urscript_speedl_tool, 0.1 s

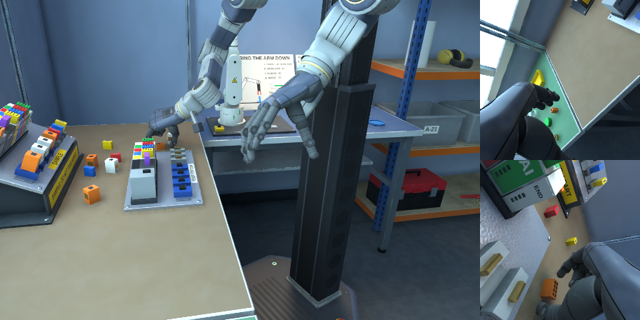R -242 416 1072, -23 86 46, -96 -11 -26, 30, tips 25 13 125, 15 74 125, 6 43 74, -10 41 65, -21 40 59. L 79 241 577, 7 92 -38, 98 0 19, 96, tips 15 12 123, 21 -106 124, 4 -106 125, -13 -107 122, -28 -104 102. Base. Camera 1244, 1 40 91, 100 -3 0

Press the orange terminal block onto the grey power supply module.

speedl(in_tool([-0.035, 0.003, -0.061, 0.04, 0.60, -0.15]), a=5) # right
rq_move(180) # right
set_thumb([-0.087, 0.053, 0.000]) # right
set_index([0.000, 0.000, 0.000]) # right
set_middle([0.000, 0.000, 0.000]) # right
set_ring([0.000, 0.000, 0.000]) # right
set_little([0.000, 0.000, 0.000]) # right
speedl(in_tool([0.000, 0.000, 0.000, 0.00, 0.00, 0.00]), a=5) # left
rq_move(0) # left
set_thumb([0.000, 0.000, 0.000]) # left
set_index([0.000, 0.000, 0.000]) # left
set_middle([0.000, 0.000, 0.000]) # left
set_ring([0.000, 0.000, 0.000]) # left
set_little([0.000, 0.000, 0.000]) # left
set_base([0.000, 0.000, 0.00])
